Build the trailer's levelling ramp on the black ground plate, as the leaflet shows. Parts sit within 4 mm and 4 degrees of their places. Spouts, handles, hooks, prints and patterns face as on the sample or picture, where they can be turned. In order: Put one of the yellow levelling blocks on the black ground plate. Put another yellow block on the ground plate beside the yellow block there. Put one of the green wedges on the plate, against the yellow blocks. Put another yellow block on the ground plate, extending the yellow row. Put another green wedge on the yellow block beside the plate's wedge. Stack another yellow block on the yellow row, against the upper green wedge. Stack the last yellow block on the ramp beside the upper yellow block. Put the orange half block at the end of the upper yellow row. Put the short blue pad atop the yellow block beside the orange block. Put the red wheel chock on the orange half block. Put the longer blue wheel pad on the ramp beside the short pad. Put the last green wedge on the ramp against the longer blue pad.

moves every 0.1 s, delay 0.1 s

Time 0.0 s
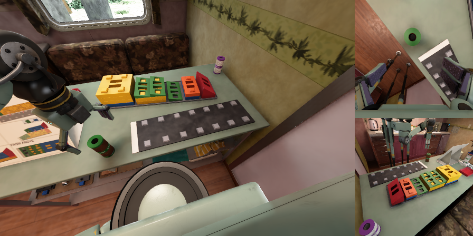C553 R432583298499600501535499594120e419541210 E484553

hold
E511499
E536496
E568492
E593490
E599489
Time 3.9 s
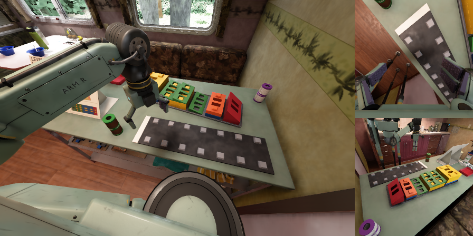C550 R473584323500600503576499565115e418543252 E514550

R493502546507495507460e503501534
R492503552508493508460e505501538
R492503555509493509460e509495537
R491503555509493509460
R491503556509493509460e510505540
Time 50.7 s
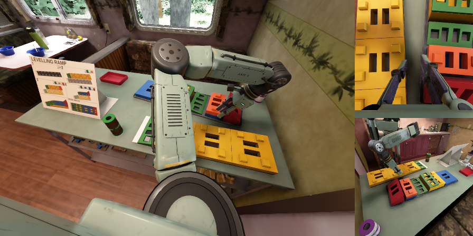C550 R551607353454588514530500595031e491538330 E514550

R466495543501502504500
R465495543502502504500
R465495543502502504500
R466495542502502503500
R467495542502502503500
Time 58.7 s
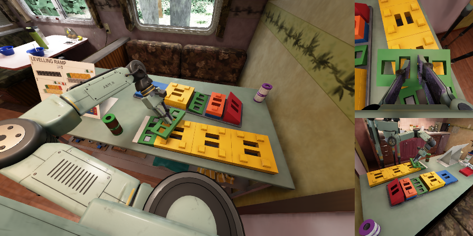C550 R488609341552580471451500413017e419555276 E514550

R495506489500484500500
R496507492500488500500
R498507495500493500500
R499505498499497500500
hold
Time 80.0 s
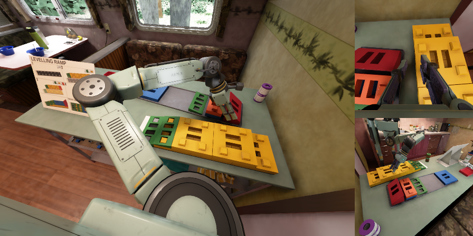C550 R561601346556580480468499405031e445553315 E514550

R499503554500504497500e521520521
R499508552500504497500e523520520
R499510552499504497500e527518520
R499513548499503497500e528517519
R499515542500502497500e527515517
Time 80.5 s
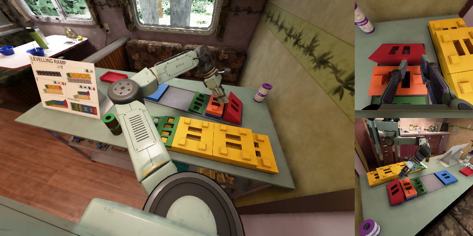C550 R560603374559576473460499408031e458564326 E514550

R499516532500502498500
R500515519
R500510508
hold
hold
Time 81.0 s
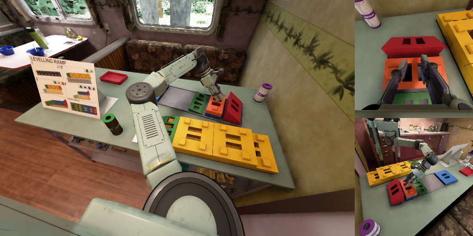C550 R560610385561574471457499410031e468570332 E514550

hold
R498502499500497500500
R496505498500495500500
R497510498500496500500
R499515498
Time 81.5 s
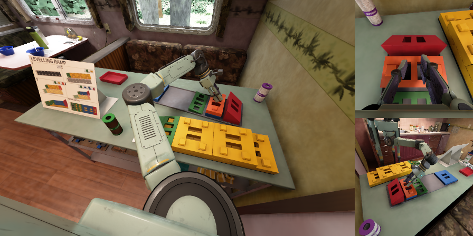C550 R559611385562574474462500408031e465571331 E514550

R500519500
R500518500
R500514500
R500509500
hold
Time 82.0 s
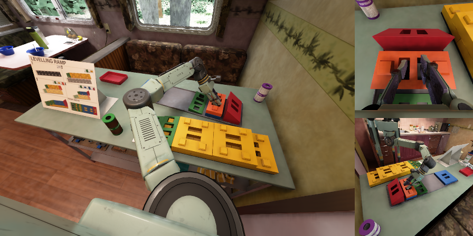C550 R559620385562574474462500407031e464575330 E514550

R500501500
R500500500500500500468
hold
hold
hold
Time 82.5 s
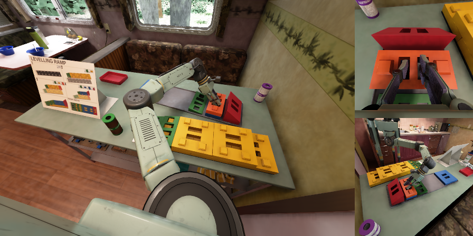C550 R559620385562574474462500407023e464576330 E514550

hold
hold
hold
hold
hold
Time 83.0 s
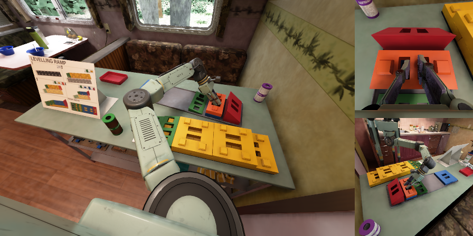C550 R559620385562574474462500407017e464576330 E514550

hold
R500489500e499491500
R501477500e500485499
R501465499e501479499
R502459497500500500500
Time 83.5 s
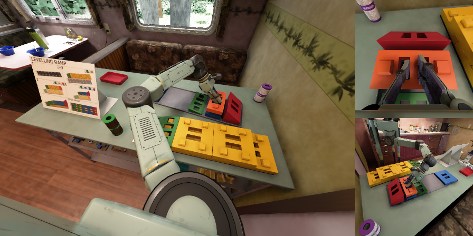C550 R559615385562574475462500407017e464573330 E514550

R505462493
R510474486500499500500
R518485474500498500500
R526489464
R530494456500498499500e492488494
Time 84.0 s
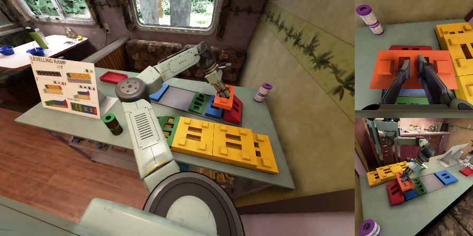C550 R565600376562575476464500407017e463564329 E514550

R531498454500497499500
R530501454500497500500
R530501453500498500500
R528503453499498500500e503485498
R527506452499498500500
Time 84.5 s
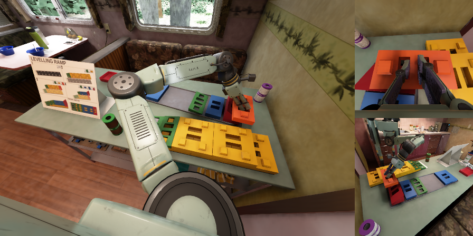C550 R581599352563575479469501405017e460558326 E514550

R527508451500498500500
R525508451500498499500
R523508449500497499500e512474497
R519509449500497500500
R512512452500498500500
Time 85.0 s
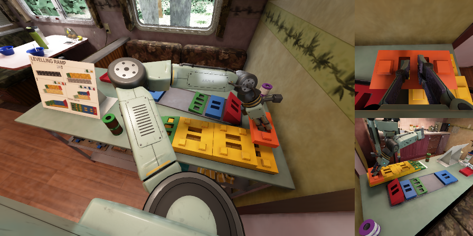C550 R594604325564575483473500404017e465548326 E514550

R506514458
R501515470499499500500
R499513483
R499508492
hold
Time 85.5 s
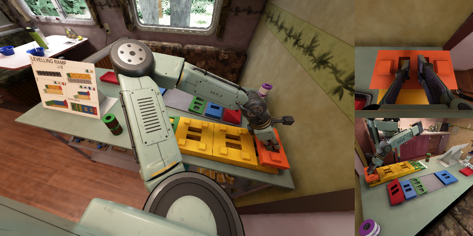C550 R596611309565575483475500403017e471536323 E514550

R499500500
hold
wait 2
R500508501e504497500
R499516501e505498501
R498517500500500499500e504499501
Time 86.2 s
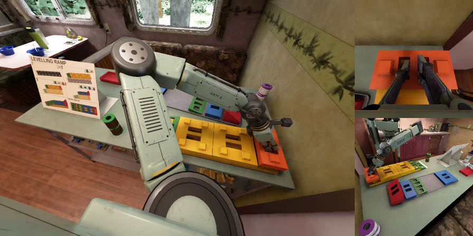C550 R596614309564575483475500403017e472536323 E514550

R498513500e503501502
R499510500e503501502
R500507500e503501501
Re502500500
hold
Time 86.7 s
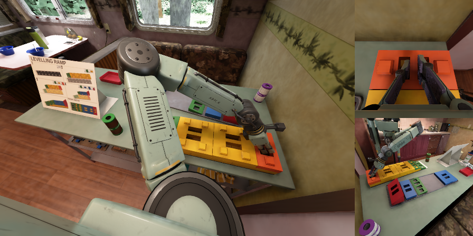C550 R596619309565574483475500403017e474536324 E514550

hold
hold
R500501500501500500515
hold
hold
hold
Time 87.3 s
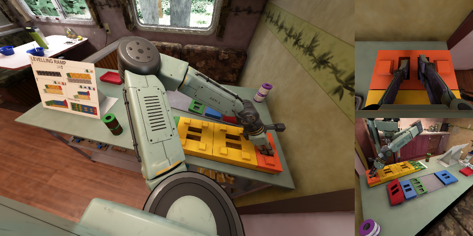C550 R596620309565574484475500403028e474535324 E514550

hold
hold
R500494500
R500484500
R498475502
R496470505
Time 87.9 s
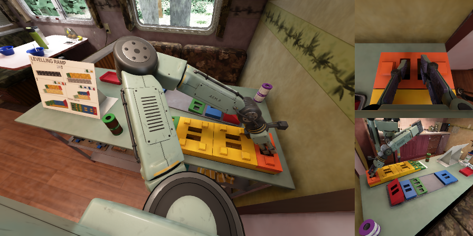C550 R595615309565574484475500403032e473535323 E514550

R490471514
R483477526499501500500
R476486535499503500500
R472491542
R470494546500503500500
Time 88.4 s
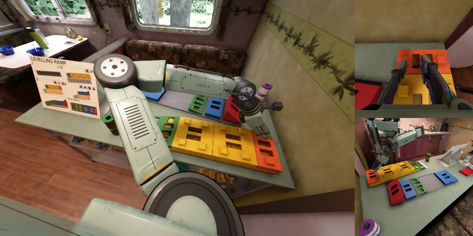C550 R587603321564574482473500404032e460544321 E514550

R469495547500503500500e482525497
R471496546500503500500
R471496548
R472497548500502500500
R474497548500503501500
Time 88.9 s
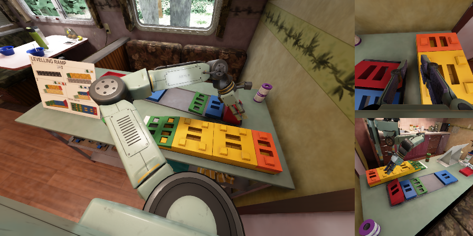C550 R571601346564574479469500405032e451558320 E514550

R478501545e506509506
R482507541501502500500e508508507
R485515539501502500500
R486523542500502501500
R489528542
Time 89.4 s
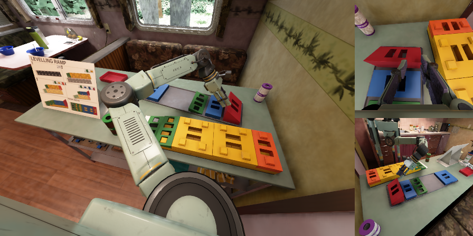C550 R561604369563574476464500407032e453564324 E514550

R495530539501501500500
R499527530501501500500e519513512
R502522519
R503514510
hold
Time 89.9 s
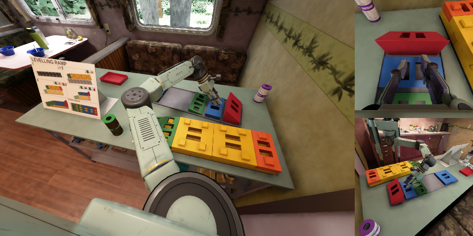C550 R559618384562574474462500407032e463574330 E514550

hold
R500499500
R500500500
R500504500
R500510500
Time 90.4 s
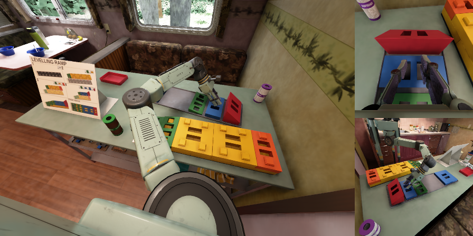C550 R559619385562574475463500407032e463575330 E514550

R500515500500501500500
R500517500
R500515499
R500510500
R500506500
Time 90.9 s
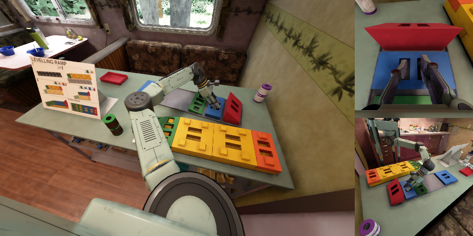C550 R559626385562574474462500408032e464579330 E514550

hold
hold
R500499500500500500468
hold
R500500500
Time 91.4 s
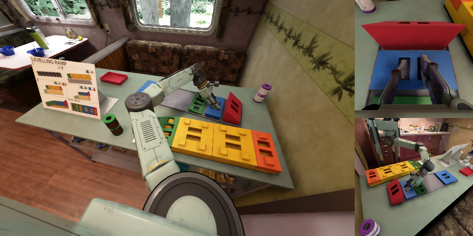C550 R559627385562574474462500408030e464580330 E514550

hold
hold
hold
hold
hold
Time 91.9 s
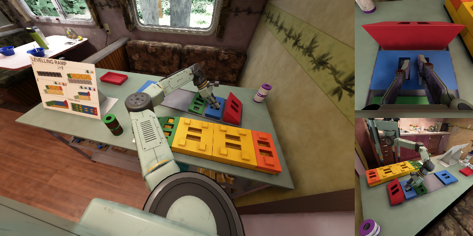C550 R559627385562574474462500408017e464580330 E514550

hold
hold
R499490500
R497480498e496485498
R490470491500499500500
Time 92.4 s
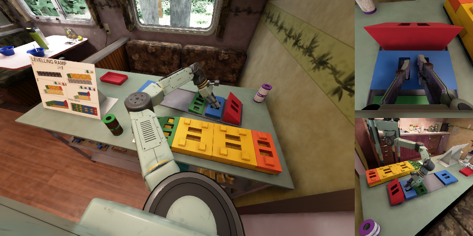C550 R559625384562574474462500408017e464579330 E514550

R482465482500498500500
R479463472500498500500
R482465464
R490468460499499500500e471481477
R496471458499498500500e475478477
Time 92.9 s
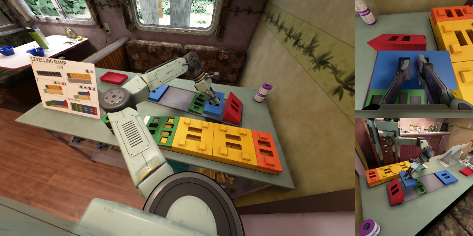C550 R550607371562575477465500406017e451569322 E514550

R502478458499498500500
R507487460
R514494457500498499500
R519498451500498499500e490489487
R522499450500498500500
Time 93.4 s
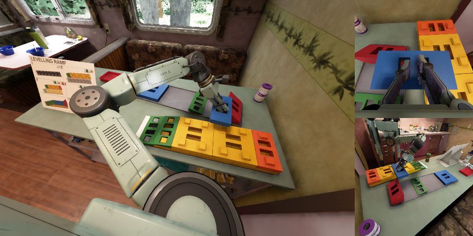C550 R554599349563575480469500405017e440561312 E514550

R525500451499498500500
R528503452499497500500
R528506454e508479501
R526510459500498499500
R524513465500498499500
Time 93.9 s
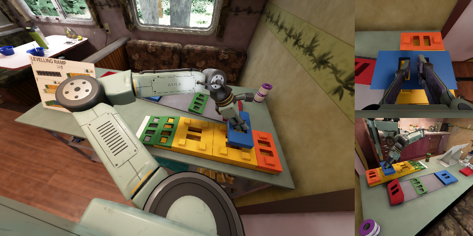C550 R567601323564575482473500404017e441551310 E514550

R517514477
R511513486500499500500
R505507495
hold
hold
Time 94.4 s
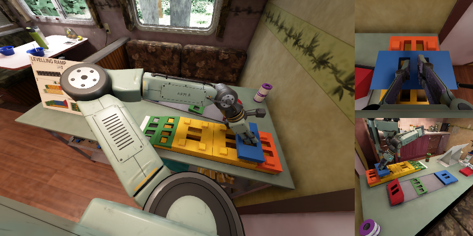C550 R574606314564575484475500403017e446545312 E514550

R500500500
R500500500
R500502500
R500507500500500499500
R500511500
R499512500
R499511500
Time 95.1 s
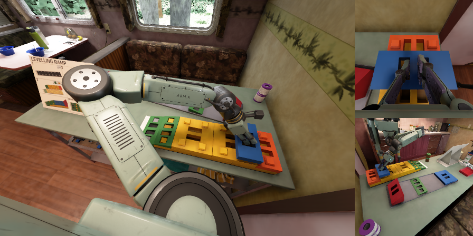C550 R574609314565574484475500403017e446546313 E514550

R500509500
R500506500
hold
hold
hold
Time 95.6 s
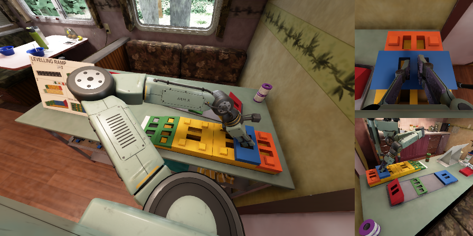C550 R574613314565574483475500403017e446547314 E514550

R500500500
hold
hold
hold
R500500500500500500515
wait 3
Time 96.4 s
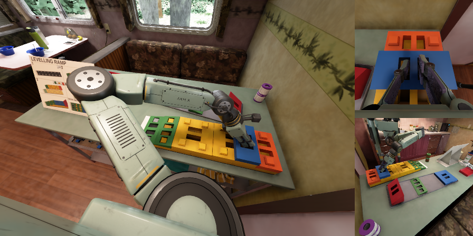C550 R574613314565574483475500403026e446547314 E514550

hold
hold
R500496500
R500487500
R499480503500500501500
R498477509501501503500
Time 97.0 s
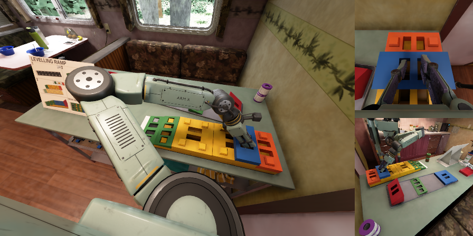C550 R574611314565574483475500403032e446547313 E514550

R497478519502502506500
R495483535503502511500
R495490547504503515500e526493517
R497496554505503518500e535496524
R501499557505503519500e542502528
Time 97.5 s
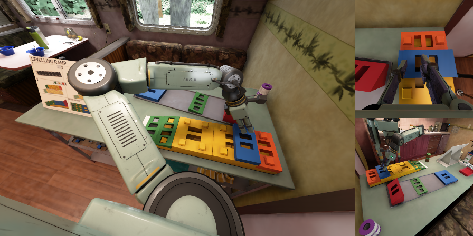C550 R572601328553584485472500404032e452543316 E514550

R505500557506503519500e548505529
R509501556506503518500e553506527
R514501555507503518500e560499523
R517503553507503518500e564504520
R519506547507503517500e562507515
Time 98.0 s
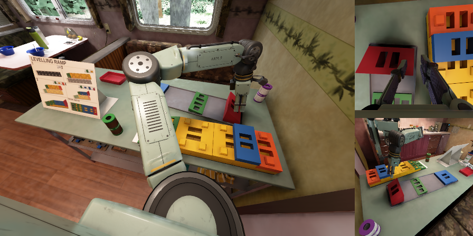C550 R575601357522597491466499406032e478545330 E514550

R518511538507502514500
R514513526505502510500
R508511515504501505500
R503507507
hold
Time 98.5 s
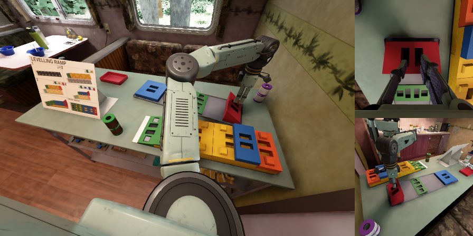C550 R583605374500600499462499407032e502548334 E514550

hold
hold
R500510500
R500519500
R500524500
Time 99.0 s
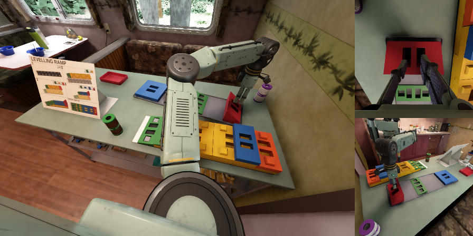C550 R583607375500600500463500407032e502549335 E514550

R500523500
R500522500e499507502
R500522500
R500516500
R500509500
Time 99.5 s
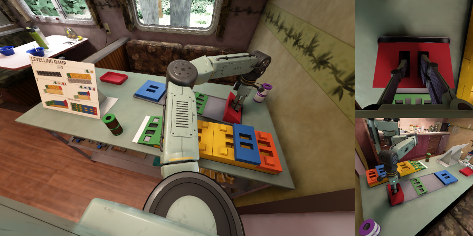C550 R583619375500600500463500407032e501554336 E514550

hold
R500501500
R500500500500500501468
hold
hold
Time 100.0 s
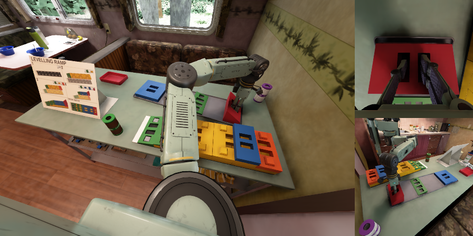C550 R583621375500600500463500407031e501556337 E514550

hold
hold
hold
hold
hold
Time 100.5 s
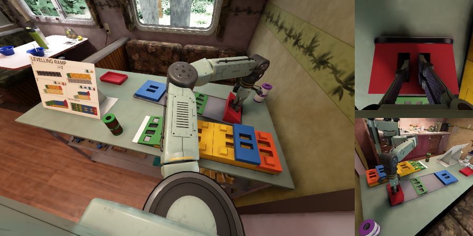C550 R583621375499600500462500407017e501555336 E514550

hold
hold
R501490500500501500500
R502481499500503500500
R505476496500508500500
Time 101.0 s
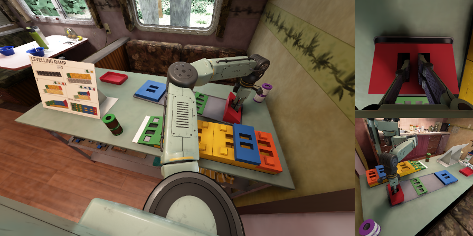C550 R583621375499600500462500407017e502555336 E514550

R509477493500513500500
R511479491500517500500e507490497
R510481489500519500500e506491497
R508482487500519500500e505493498
R508483487500519500500e504494498
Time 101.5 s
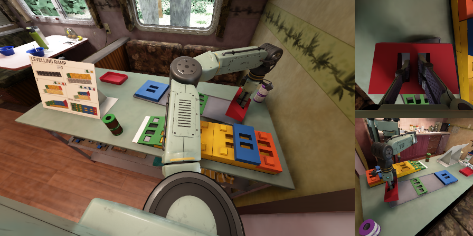C550 R587609371500600500441500420017e504551335 E514550

R508484486500519500500e504494498
R507486486500519500500e503494498
R506486486500519500500
R505485486500519500500
R504486485500519500500
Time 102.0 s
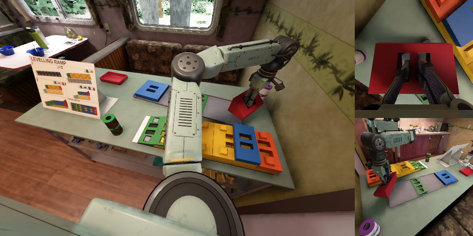C550 R591601364500600500416500445017e506548334 E514550

R504487485500519500500
R504489485500519500500
R504492485500519500500e501496499
R503496486500518500500e501497499
R503498485500519500500e500499500
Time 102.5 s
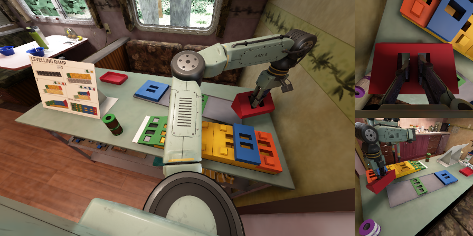C550 R593595356500600501402500478017e506546334 E514550

R503499485500518500500e500501500
R503499484500519500500e500500500
R502499485500519500500
R502499484499519500500
R502499485499519501500
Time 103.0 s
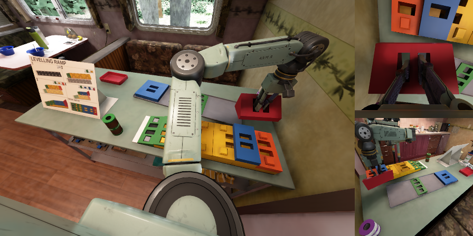C550 R595595348500600501401500513017e506546334 E514550

R502499485500519501500
R501499485500519500500
R501499484500519499500e499502501
R501499485500519500500
R502499484500519500500
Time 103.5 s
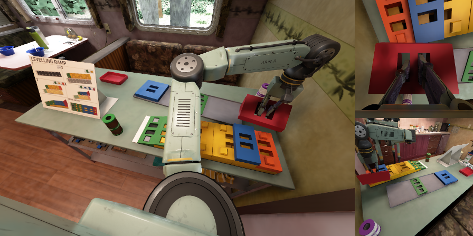C550 R595595339500600500412500547017e506548334 E514550

R502499484500519500500
R501499484500519500500e501500500
R500499484500519500500e501500500
R501498485500518500500e501501500
R501499485500519500500e502504501
